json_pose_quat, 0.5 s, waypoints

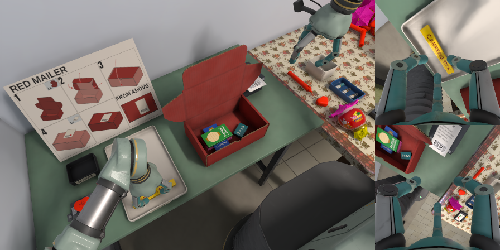R 493 -214 254, 15 15 -98, 5 -99 -15, 74, tips 0 -45 146, 38 23 146, -38 23 146. L 405 356 64, 0 0 -100, 100 5 0, 45, tips 0 30 146, 26 -15 147, -27 -15 146. Base. Camera 163 302 707, 52 -19 -83, -45 -89 -8
{"right": {"position": [0.493, -0.214, 0.254], "rotation": [0.075, -0.994, -0.021, -0.075], "gripper": 0.074, "thumb": [0.000, -0.045, 0.146], "index": [0.038, 0.023, 0.146], "middle": [-0.038, 0.023, 0.146]}, "left": {"position": [0.405, 0.356, 0.064], "rotation": [0.001, -0.689, -0.725, -0.001], "gripper": 0.045, "thumb": [0.000, 0.030, 0.146], "index": [0.026, -0.015, 0.147], "middle": [-0.027, -0.015, 0.146]}, "base": [0.000, 0.000, 0.000]}

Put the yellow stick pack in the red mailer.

{"right": {"thumb": [0.000, -0.046, 0.146], "index": [0.038, 0.022, 0.146], "middle": [-0.039, 0.023, 0.146]}, "left": {"position": [0.408, 0.356, 0.019], "gripper": 0.023, "thumb": [0.000, 0.019, 0.146], "index": [0.016, -0.009, 0.147], "middle": [-0.017, -0.009, 0.146]}}
